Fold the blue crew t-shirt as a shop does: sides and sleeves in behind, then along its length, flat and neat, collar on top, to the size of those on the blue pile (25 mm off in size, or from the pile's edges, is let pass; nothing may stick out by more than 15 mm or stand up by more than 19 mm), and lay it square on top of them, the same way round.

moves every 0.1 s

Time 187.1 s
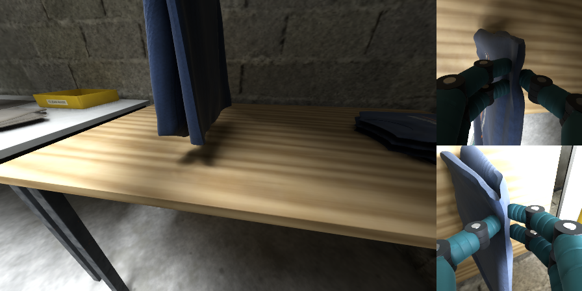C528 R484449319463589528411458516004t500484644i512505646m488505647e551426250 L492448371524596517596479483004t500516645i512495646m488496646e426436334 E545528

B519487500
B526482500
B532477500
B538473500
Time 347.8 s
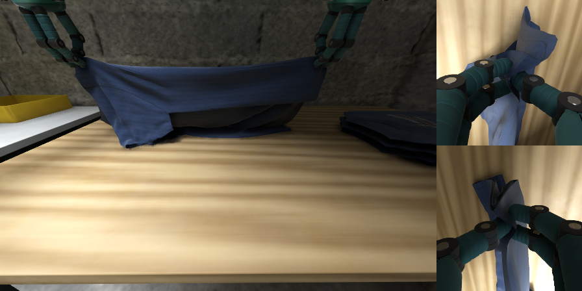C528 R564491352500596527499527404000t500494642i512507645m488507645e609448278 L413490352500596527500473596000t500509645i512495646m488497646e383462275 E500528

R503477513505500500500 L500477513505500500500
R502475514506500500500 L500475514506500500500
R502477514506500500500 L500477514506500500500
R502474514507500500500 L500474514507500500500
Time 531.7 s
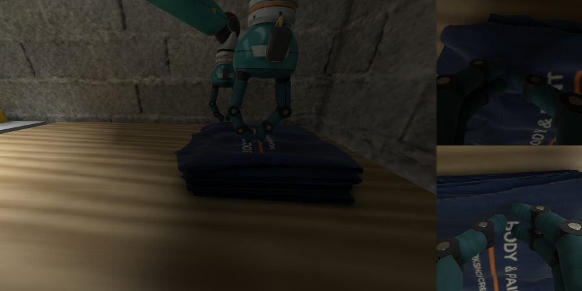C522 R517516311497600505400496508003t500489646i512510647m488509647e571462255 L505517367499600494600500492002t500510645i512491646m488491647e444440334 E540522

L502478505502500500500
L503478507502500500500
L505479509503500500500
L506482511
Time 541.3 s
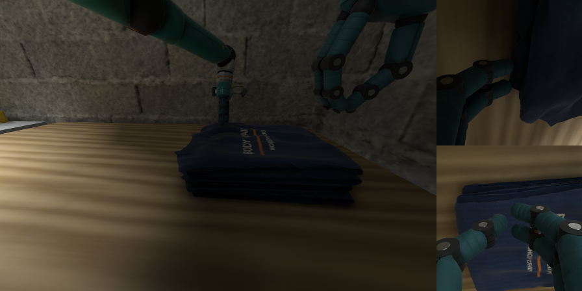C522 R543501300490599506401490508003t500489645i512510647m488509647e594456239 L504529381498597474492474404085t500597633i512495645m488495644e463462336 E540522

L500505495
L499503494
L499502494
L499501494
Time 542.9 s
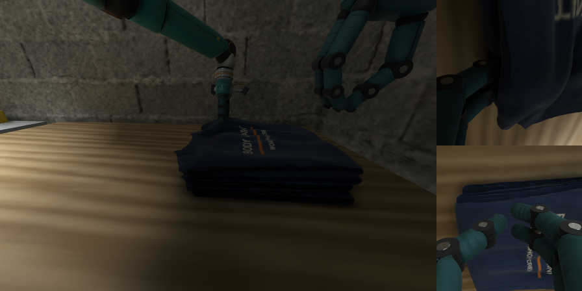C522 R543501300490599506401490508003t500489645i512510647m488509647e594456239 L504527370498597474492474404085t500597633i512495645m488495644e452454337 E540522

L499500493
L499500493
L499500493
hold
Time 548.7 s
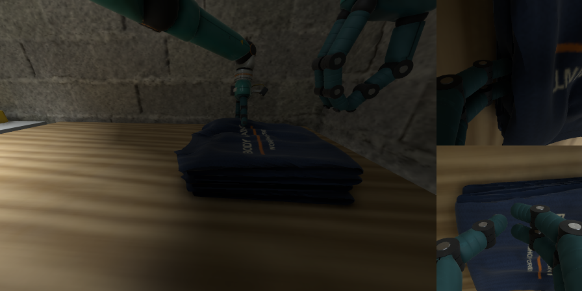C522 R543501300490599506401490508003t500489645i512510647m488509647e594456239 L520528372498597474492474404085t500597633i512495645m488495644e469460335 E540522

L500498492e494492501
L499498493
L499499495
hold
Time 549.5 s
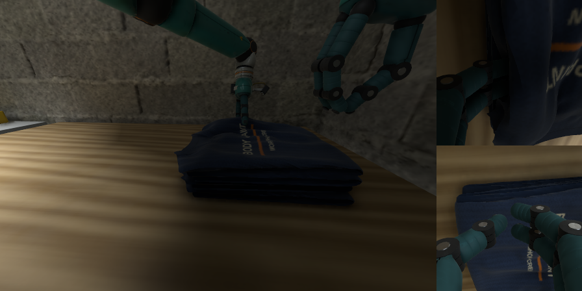C522 R543501300490599506401490508003t500489645i512510647m488509647e594457239 L520526370498597474492474404085t500597633i512495645m488495644e467458335 E540522

L500494507501500500500
L501495510502500500500
L502495512503500500500
L501495512503500500500
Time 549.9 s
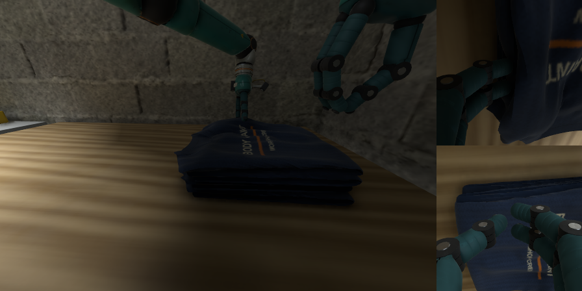C522 R543501300490599506401490508003t500489645i512510647m488509647e594457239 L520524374498597477492476403085t500597633i512495645m488495644e470458334 E540522

L501493511504500500500
L501492510504500500500
L500490509505500500500
L500490507505500500500
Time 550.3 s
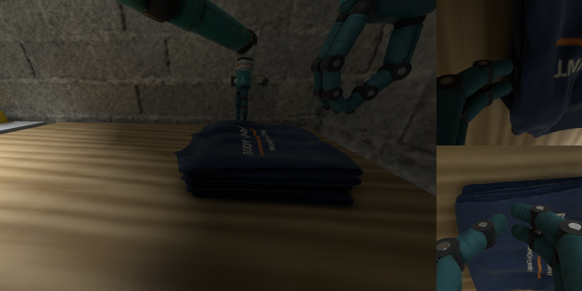C522 R543501300490599506401490508003t500489645i512510647m488509647e594457239 L521521378498598482492482402085t500597633i512495645m488495644e472456334 E540522

L499489505504500500500
L498489503
L497489503502500499500
L496489503502500499500
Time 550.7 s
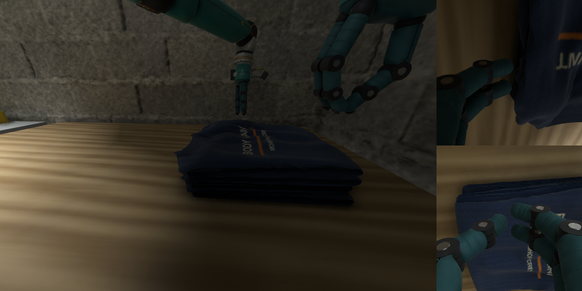C522 R543501300490599506401490508003t500489645i512510647m488509647e594457239 L520516380498599486492486401085t500597633i512495645m488495644e469453334 E540522

L496489502502500500500
L496491500
L497494500501500500500
L498496500
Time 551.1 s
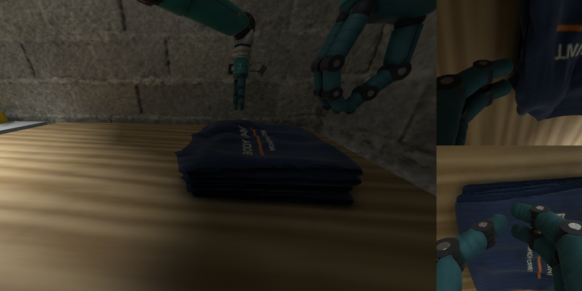C522 R543501300490599506401490508003t500489645i512510647m488509647e594457239 L518512380499599489492489401085t500597633i512495645m488495644e466450334 E540522

hold
hold
hold
L501500499
L501501498
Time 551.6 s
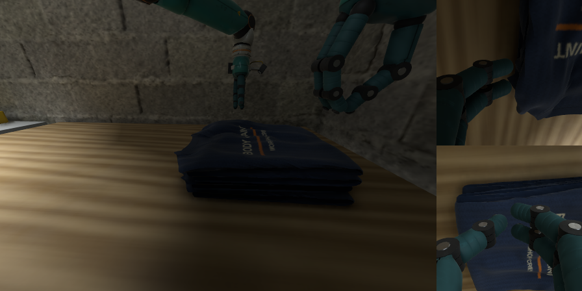C522 R543501300490599506401490508003t500489645i512510647m488509647e594457239 L518511380499599489492489401085t500597633i512495645m488495644e466450334 E540522

L501502496499500500500
L501503495498500500500
L502504493498500500500
L503504492498500500500
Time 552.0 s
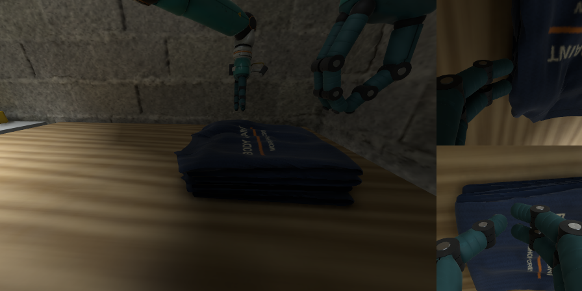C522 R543501300490599506401490508003t500489645i512510647m488509647e594457239 L519513377499599487492487401085t500597633i512495645m488495644e466450334 E540522

L503505491497500500500
L502507491497500500500
L502508490497500501500
L501508490497500501500
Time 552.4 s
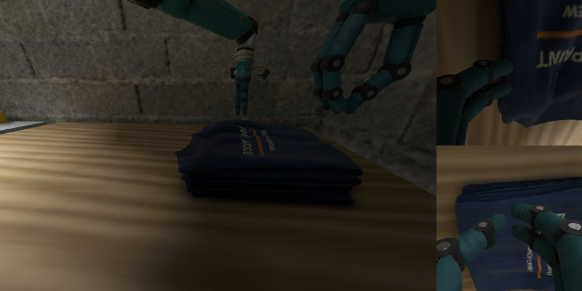C522 R543501300490599506401490508003t500489645i512510647m488509647e594457239 L520516373498598483492483402085t500597633i512495645m488495644e465451335 E540522

L501509490497500500500
L500510491497500500500
L500511491498500500500
L500512492
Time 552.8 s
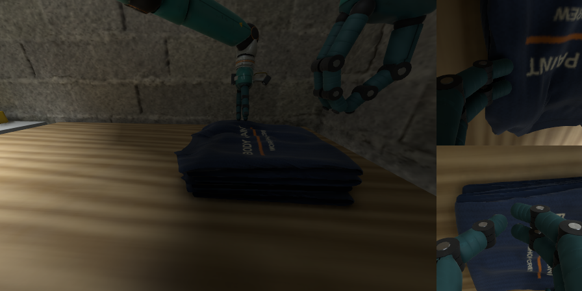C522 R543501300490599506401490508003t500489645i512510647m488509647e594457239 L520520369498598480492479402085t500597633i512495645m488495644e464453335 E540522

L499512493
L499512494
L499511496
L500509497
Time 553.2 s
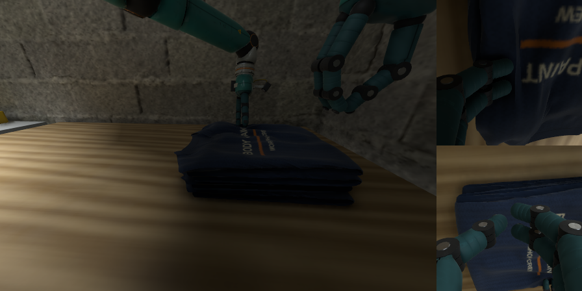C522 R543501300490599506401490508003t500489645i512510647m488509647e594457239 L520525367498598480492480402085t500597633i512496645m488495644e462455336 E540522

L500506498
L500504499
L500503500
L500501500
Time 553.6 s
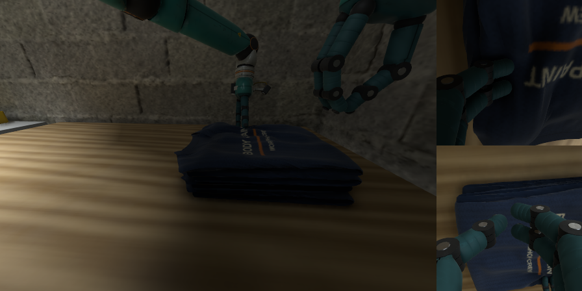C522 R543501300490599506401490508003t500489645i512510647m488509647e594457239 L520527367498598480492479402084t500597633i512496644m488495644e462455336 E540522

L500498500
L500495500
L500491501
L500487502
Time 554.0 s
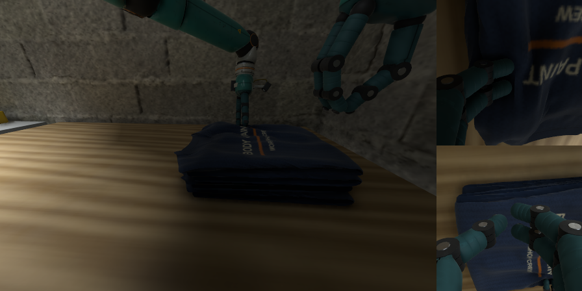C522 R543501300490599506401490508003t500489645i512510647m488509647e594457239 L520524367498598480492480402084t500597633i512496644m488495644e462454336 E540522

L500484503
L499483505e502490498
L497485509501500500500
L495490512502500500500
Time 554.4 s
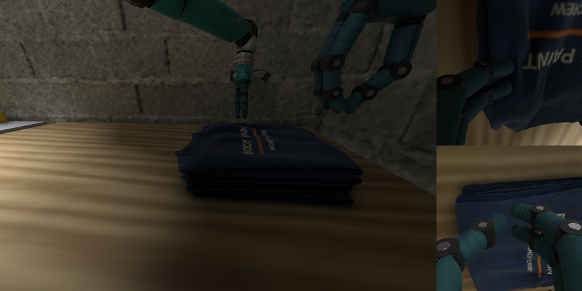C522 R543501300490599506401490508003t500489645i512510647m488509647e594457239 L519517370498598480492480402084t500597633i512496644m488495644e462451335 E540522

L493495513
L491499515
L489501515501500500500
L489502515
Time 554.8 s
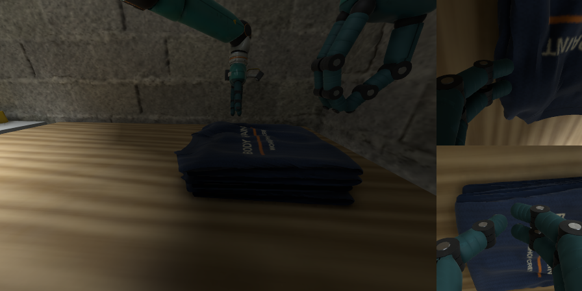C522 R543501300490599506401490508003t500489645i512510647m488509647e594456239 L515516375498598481492481402084t500597633i512496644m488495644e463452335 E540522

L489501515
L491502513
L493502510
L495502506501500500500
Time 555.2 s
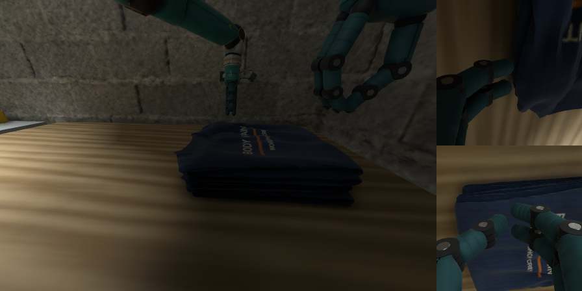C522 R543501300490599506401490508003t500489645i512510647m488509647e594456239 L511517381499598482492482402084t500597633i512496644m488495644e464454335 E540522

hold
L499500501
hold
hold
L500501498
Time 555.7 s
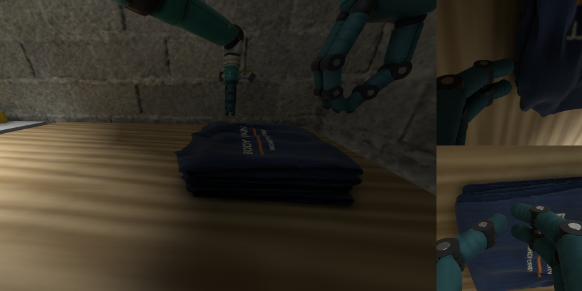C522 R543501300490599506401490508003t500489645i512510647m488509647e594456239 L511518382499598483492483402084t500597633i512496644m488495644e464454335 E540522

L501502496499500500500
L501504494498500500500
L501507493498500501500
L500509493498500501500
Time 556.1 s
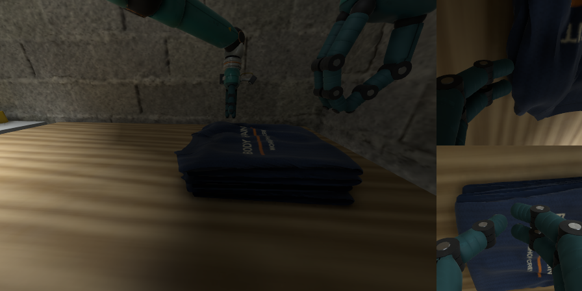C522 R543501300490599506401490508003t500489645i512510647m488509647e594457239 L511519379498598481492481402084t500597633i512496644m488495644e463454336 E540522

L500510493497500500500
L500512495497500500500
L500513497497500500500
L501514498497500500500
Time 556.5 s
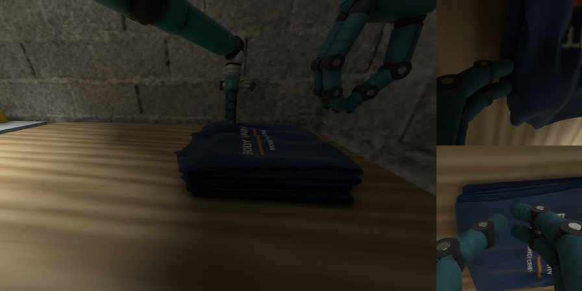C522 R543501300490599506401490508003t500489645i512510647m488509647e594457239 L511525377498597476492476403084t500597633i512496644m488495644e463457336 E540522

L500514499497500500500
L500514499
L500512498
L499509499
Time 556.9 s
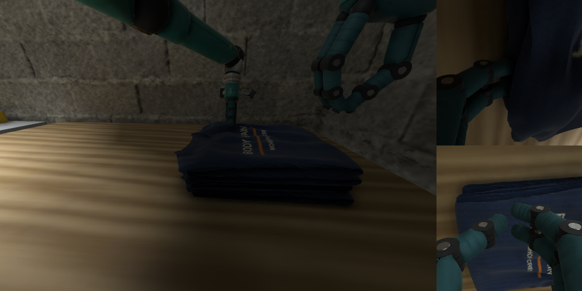C522 R543501300490599506401490508003t500489645i512510647m488509647e594457239 L511530376498596474492474404084t500597633i512496644m488495644e465461336 E540522

L499506500
hold
hold
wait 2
L500500498
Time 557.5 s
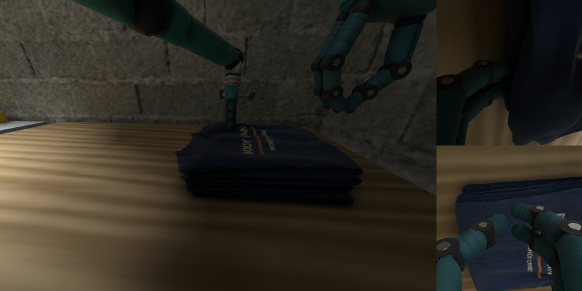C522 R543501300490599506401490508003t500489645i512510647m488509647e594456239 L511532376498597474492474404084t500597633i512496644m488495644e465462336 E540522

L500499497
L500498497
L500498497
L500497498
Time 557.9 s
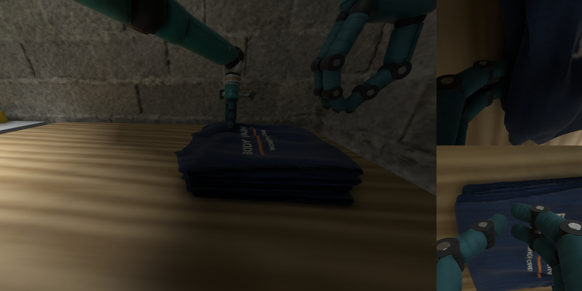C522 R543501300490599506401490508003t500489645i512510647m488509647e594457239 L511531375498597474492474404084t500597633i512496645m488495644e463461336 E540522

L500495498
L500495497
L500496496
L500497495
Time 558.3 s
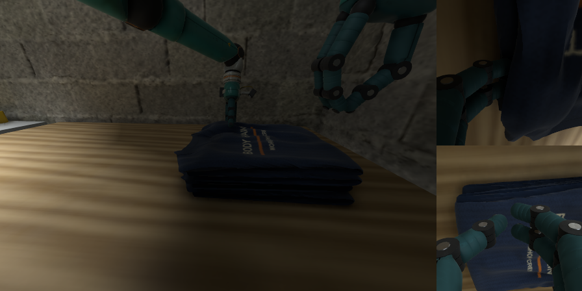C522 R543501300490599506401490508003t500489645i512510647m488509647e594456239 L511529374498597474492474404084t500597633i512495645m488495644e462459336 E540522

L499497495
L499498495
L499499494
L500500494
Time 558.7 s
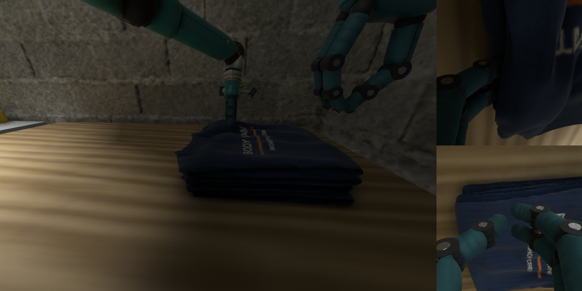C522 R543501300490599506401490508003t500489645i512510647m488509647e594457239 L511528371498597474492474404085t500597633i512495645m488495644e459458337 E540522

L500500495
L500500495
L499499494
L499499495
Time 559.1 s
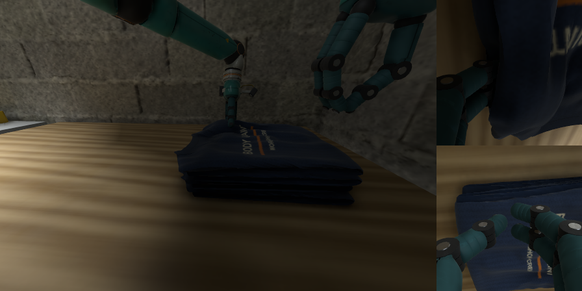C522 R543501300490599506401490508003t500489645i512510647m488509647e594457239 L510528369498597474492474404085t500597633i512495645m488495644e457457337 E540522

L500500496
L500500496
L500500497
L500500498
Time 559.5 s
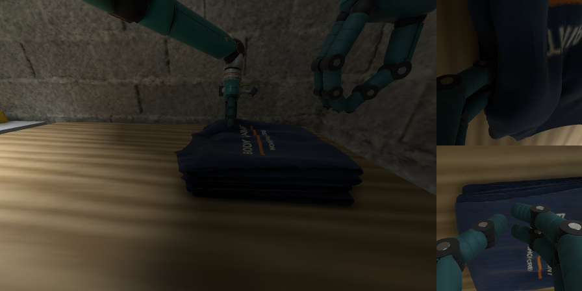C522 R543501300490599506401490508003t500489645i512510647m488509647e594456239 L510528368498597474492474404085t500597633i512495645m488495644e455456337 E540522

hold
hold
hold
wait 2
L500499500e502496500
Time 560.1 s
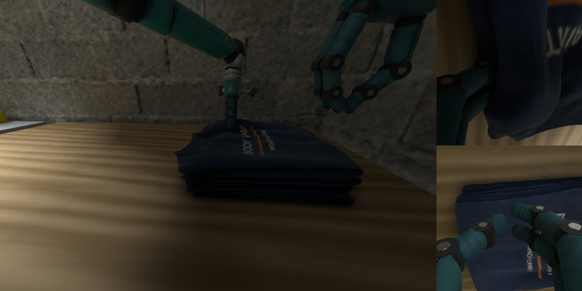C522 R543501300490599506401490508003t500489645i512510647m488509647e594456239 L510528367498597474492474404085t500597633i512495645m488495644e455456337 E540522

L500497501
L500494502
L500493503
L501493506
